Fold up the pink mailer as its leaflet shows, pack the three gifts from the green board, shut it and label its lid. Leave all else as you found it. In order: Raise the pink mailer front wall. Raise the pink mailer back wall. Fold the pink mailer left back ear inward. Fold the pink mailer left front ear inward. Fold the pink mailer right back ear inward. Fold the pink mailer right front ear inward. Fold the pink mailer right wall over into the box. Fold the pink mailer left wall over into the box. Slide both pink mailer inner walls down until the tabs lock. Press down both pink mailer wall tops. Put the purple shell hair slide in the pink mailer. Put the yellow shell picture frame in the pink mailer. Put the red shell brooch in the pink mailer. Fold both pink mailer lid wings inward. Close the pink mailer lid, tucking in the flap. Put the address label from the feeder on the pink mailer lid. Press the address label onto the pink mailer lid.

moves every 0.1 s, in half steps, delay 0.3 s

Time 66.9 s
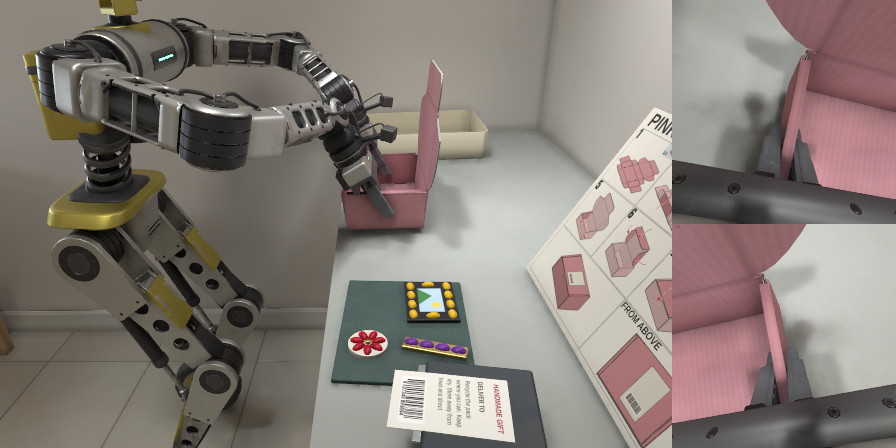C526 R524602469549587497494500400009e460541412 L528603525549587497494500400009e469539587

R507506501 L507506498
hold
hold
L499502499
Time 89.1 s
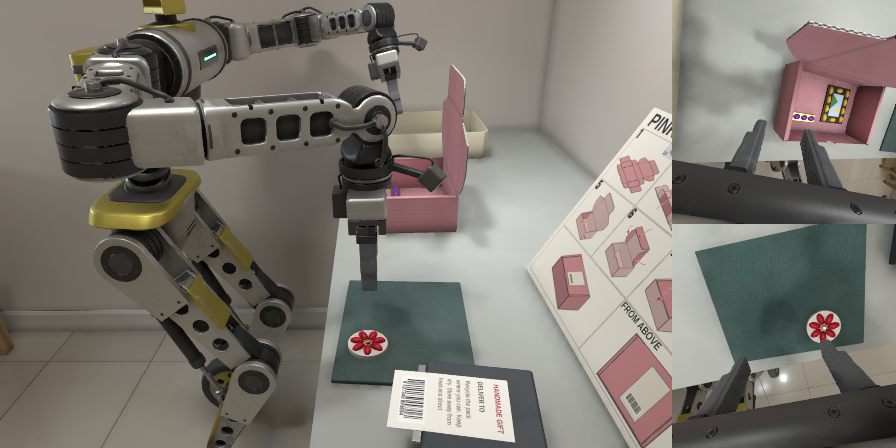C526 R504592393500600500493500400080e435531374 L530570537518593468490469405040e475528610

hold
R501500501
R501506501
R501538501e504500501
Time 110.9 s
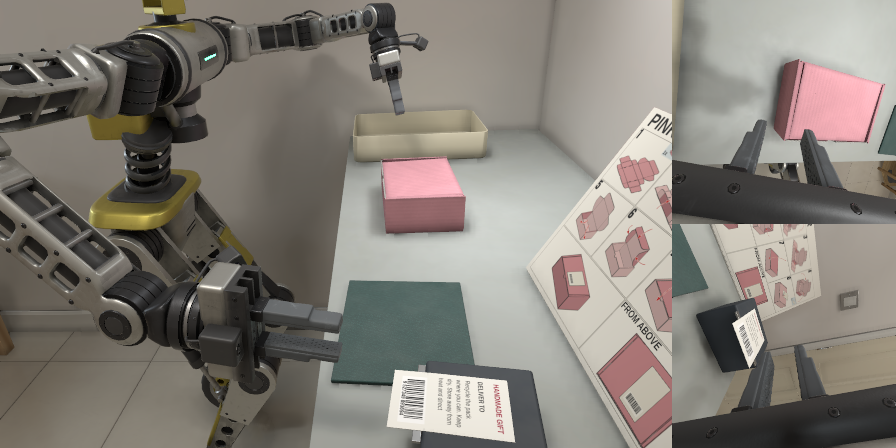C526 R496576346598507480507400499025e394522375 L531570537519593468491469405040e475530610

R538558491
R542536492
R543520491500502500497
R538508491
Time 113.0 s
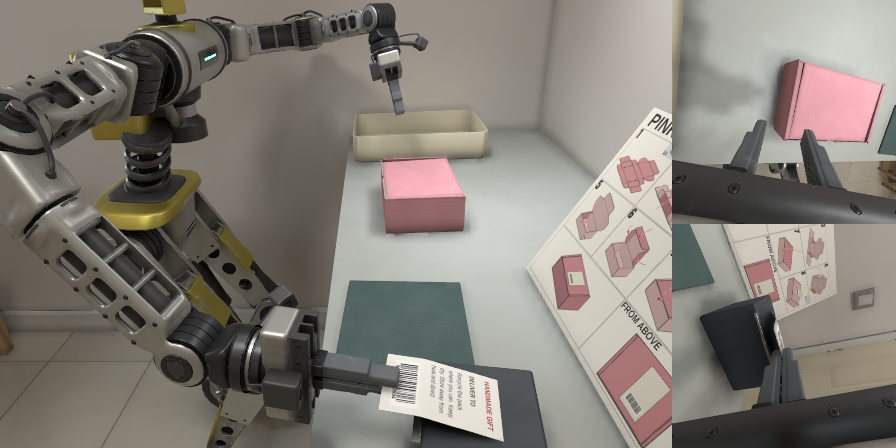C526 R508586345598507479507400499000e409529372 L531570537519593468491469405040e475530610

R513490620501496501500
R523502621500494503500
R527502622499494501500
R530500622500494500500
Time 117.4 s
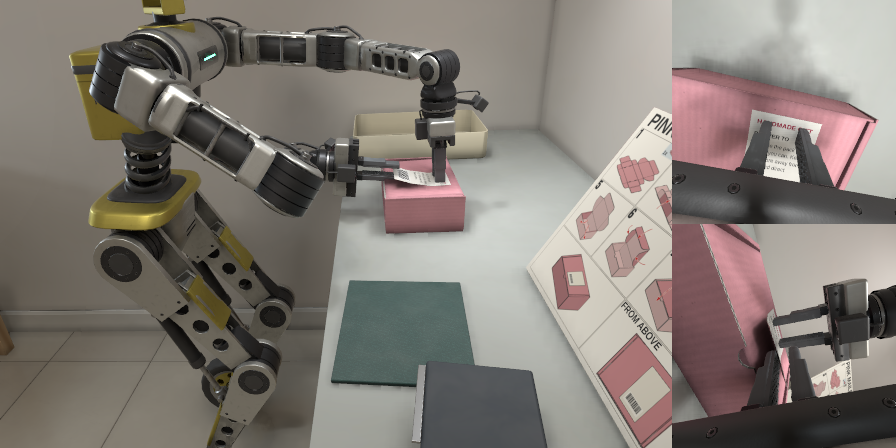C526 R523588492599511496511401499013e477567424 L546593491504600500496500400028e497535545

R484480386518504510500e458460386
R494478381516502512516e443446375 L500508500
R506474384513502512500e430434380 L497498500
R510472393510504509500e426432397 L489486501
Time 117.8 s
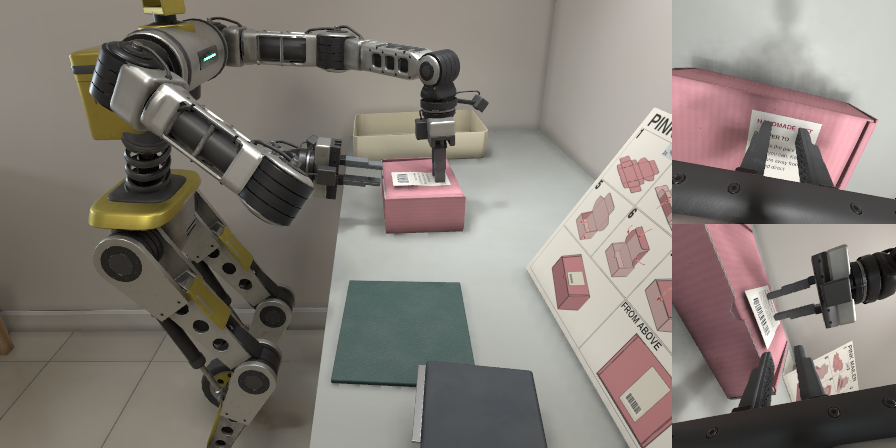C526 R515584472598518495518402488040e472562408 L546593491504600500496500400028e497535545

R507482436507502504500 L463484502e506486535
R502494480 L441494503e505490551
R501500499 L456514506
L485524502
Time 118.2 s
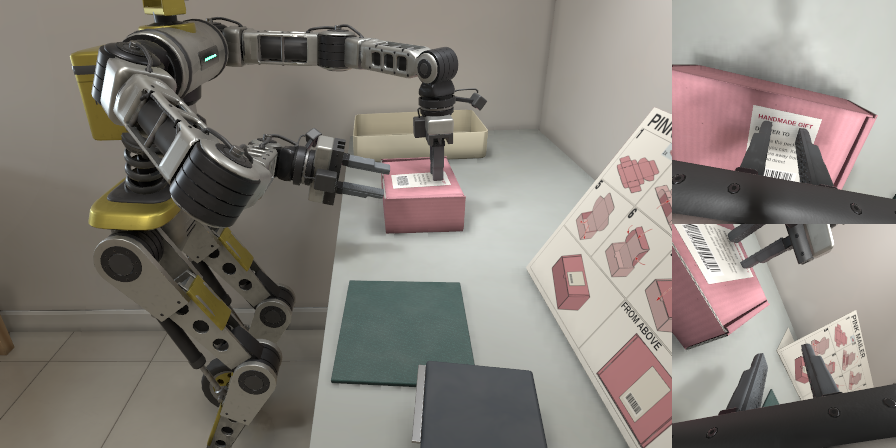C526 R516580455597524496523404481040e458550387 L542591491504600500496500400028e497533549

L497520500
L500508500
L497496500
L489484501
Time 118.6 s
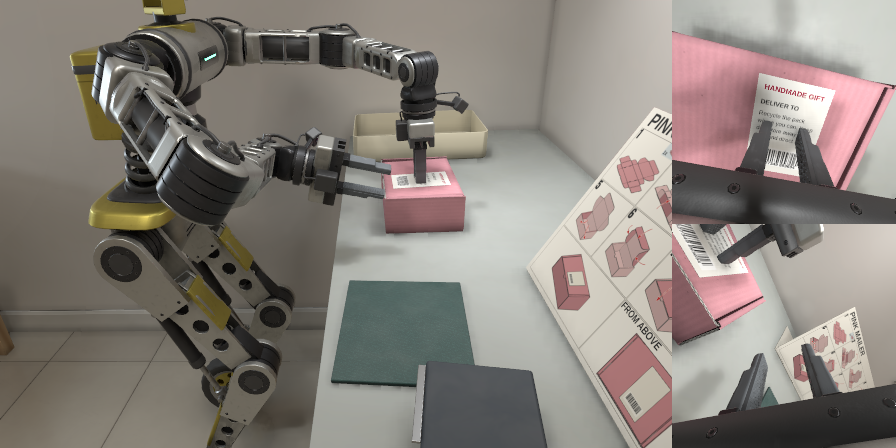C526 R516580454597524496523404481040e457550387 L536594492504600500496500400028e497534553

L463482502
L441494503
L456514504
L486528501
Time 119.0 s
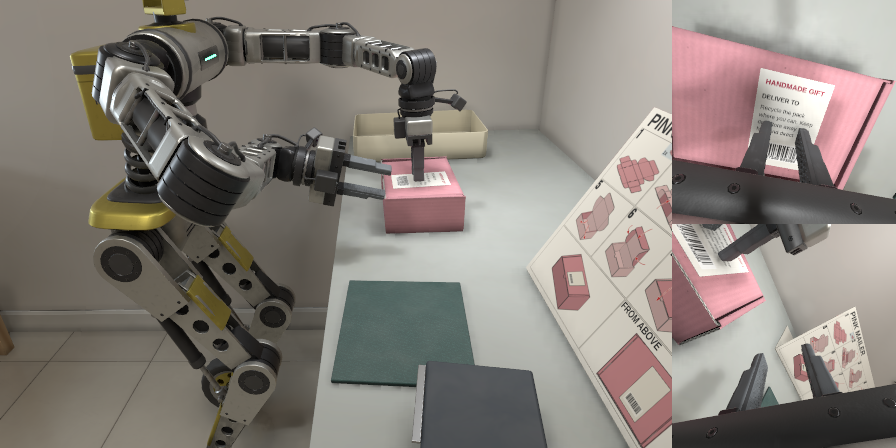C526 R517580454597524496523404481040e457550387 L533592492504600500496500400028e498533556

L499522499
L499508499
L496494499
L494476503499500499504
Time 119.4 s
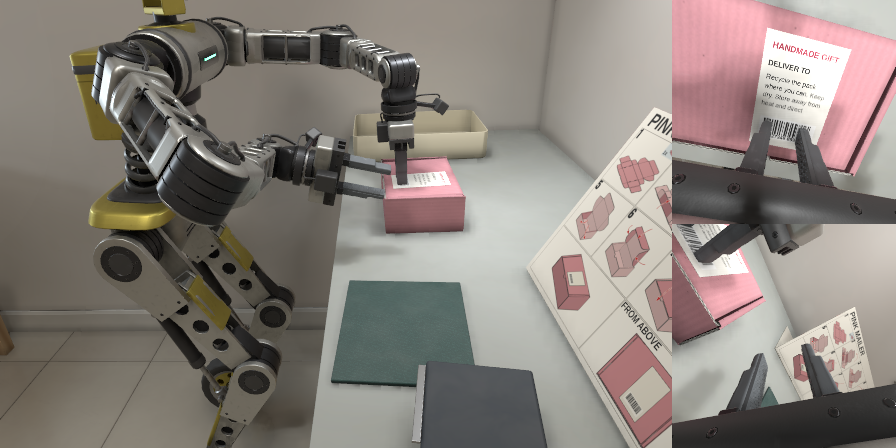C526 R516580455597524496523404481040e458550387 L527594492504600500496500400028e497535559

L496448526490500491500e498468555
L496432553482502484500e491464597
L498436568479502484500
L502448572480500487505
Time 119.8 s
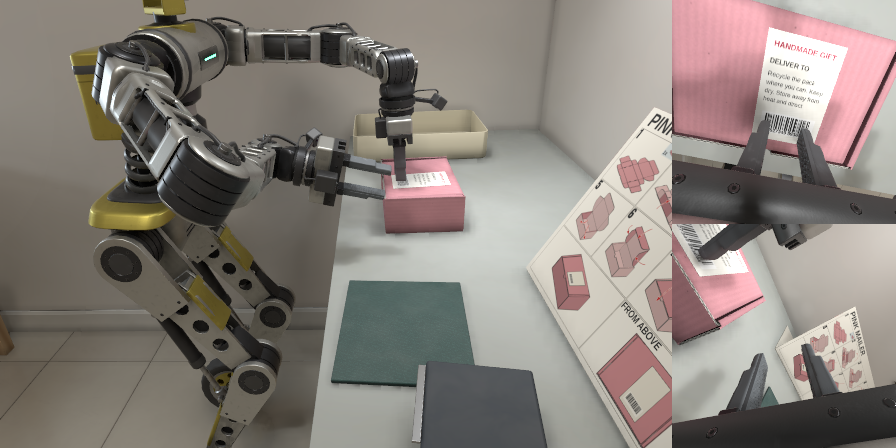C526 R517580454597524496523404481040e458550387 L526589494507600497496497400032e497532564

L507458576482500490500
L511464580486502495500
L514472586487502499500
L519478590487500499503
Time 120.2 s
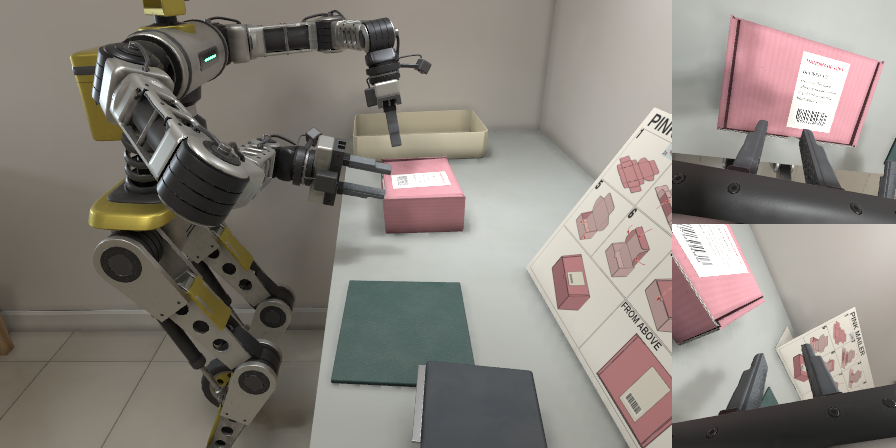C526 R517580454597524496523404481040e457550387 L526576510518597482494483402037e491529587

L524482595486500498500e446502575
L526488591487502499500e447500565
L517496559493500499500
L507500519497500500500
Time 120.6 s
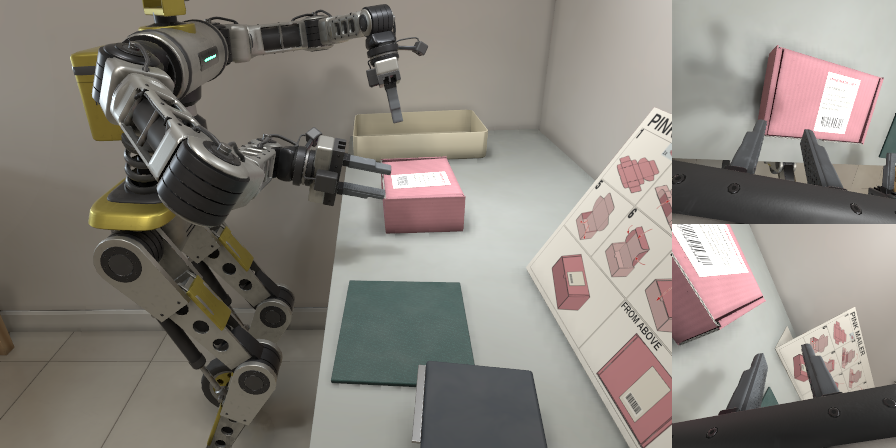C526 R517580454597524496523404481040e457550387 L531571532519594470492471404040e480529605

hold
hold
hold
hold
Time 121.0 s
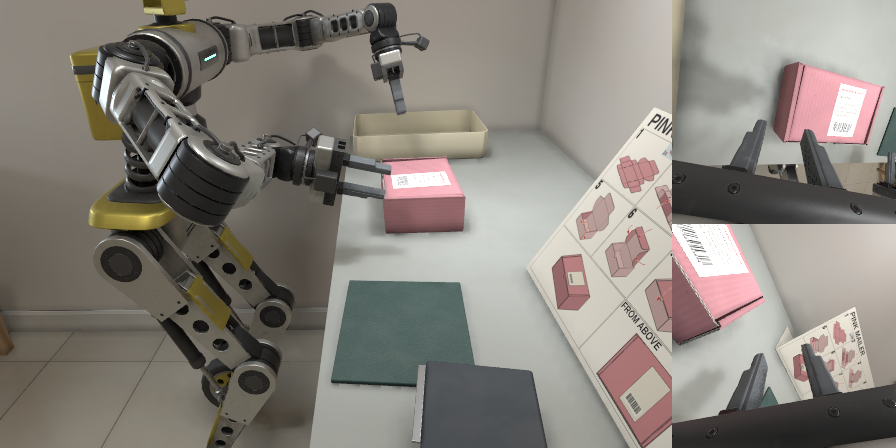C526 R517580454597524496523404481040e457550387 L532570537519593468492469405040e476530610

hold
hold
hold
hold
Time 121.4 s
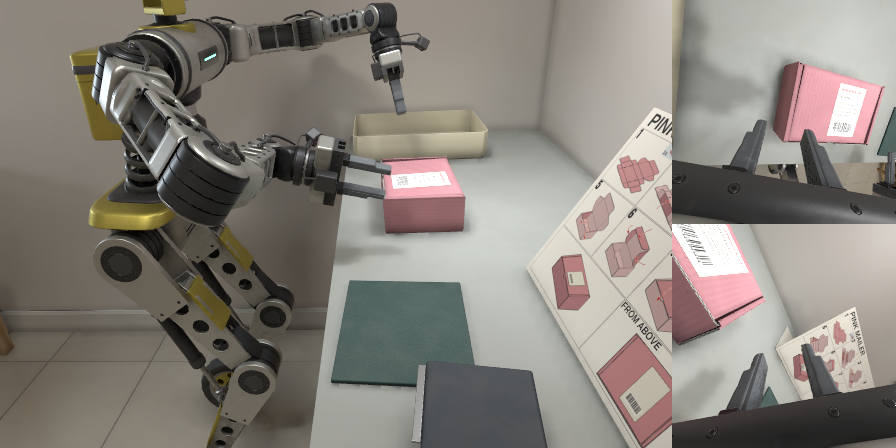C526 R517580454597524496523404481040e458550387 L532570537519593468492469405040e476530609

hold
hold
hold
hold
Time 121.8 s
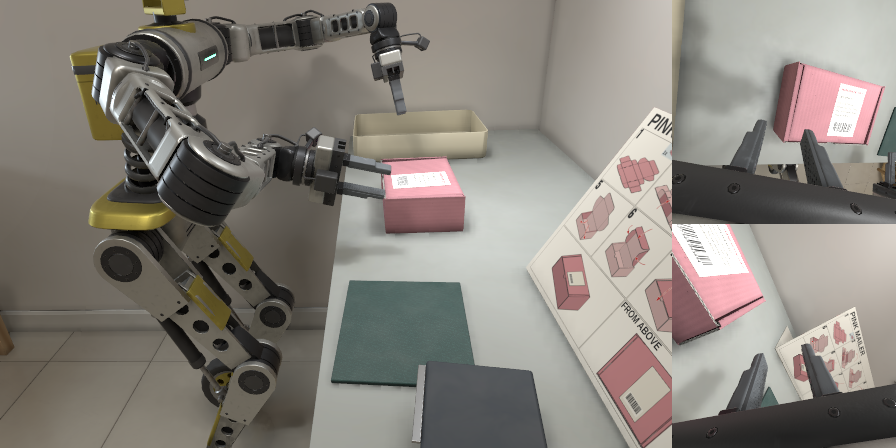C526 R517580454597524496523404481040e458550387 L532570537519593468492469405040e476530609

done
